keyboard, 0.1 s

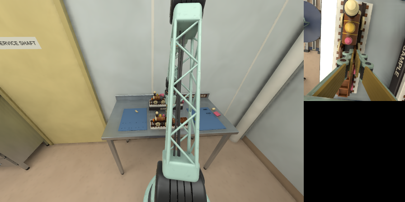R 154 671 744, 0 100 0, -6 0 100, 5. Base. Camera 1691, 0 57 82, 100 0 0

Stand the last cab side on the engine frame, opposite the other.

> w1 z12
